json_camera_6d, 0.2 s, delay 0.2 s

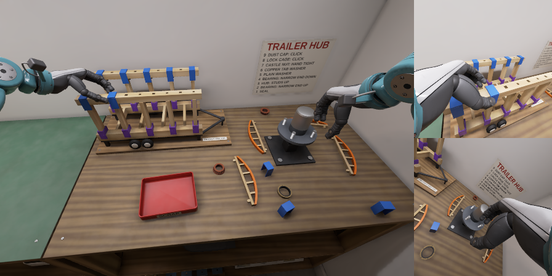R 304 -34 477, 0 70 72, 6 -72 70, 50, tips 15 14 124, 21 79 126, 4 79 125. L -315 -137 576, 71 43 56, 7 74 -66, 42, tips 17 -18 125, 21 -75 126, 5 -75 125. Base. Head 3 46. Camera 559, 0 -70 -72
{"right": {"position": [0.304, -0.034, 0.477], "rotation": [-0.998, -0.038, 0.041, 0.056, -0.717, 0.695], "gripper": 0.050, "thumb": [0.015, 0.014, 0.124], "index": [0.021, 0.079, 0.126], "middle": [0.004, 0.079, 0.125]}, "left": {"position": [-0.315, -0.137, 0.576], "rotation": [0.698, -0.513, -0.500, 0.073, 0.745, -0.663], "gripper": 0.042, "thumb": [0.017, -0.018, 0.125], "index": [0.021, -0.075, 0.126], "middle": [0.005, -0.075, 0.125]}, "base": [0.000, 0.000, 0.000], "head": [0.051, 0.800]}

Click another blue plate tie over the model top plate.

{"right": {"position": [0.304, -0.033, 0.477], "rotation": [-0.998, -0.037, 0.041, 0.056, -0.717, 0.695], "gripper": 0.050, "thumb": [0.015, 0.014, 0.124], "index": [0.021, 0.079, 0.126], "middle": [0.005, 0.079, 0.125]}, "left": {"position": [-0.328, -0.145, 0.566], "rotation": [0.698, -0.514, -0.500, 0.073, 0.744, -0.664], "gripper": 0.051, "thumb": [0.015, -0.014, 0.125], "index": [0.021, -0.080, 0.126], "middle": [0.005, -0.079, 0.125]}, "base": [0.000, 0.000, 0.000], "head": [0.051, 0.800]}
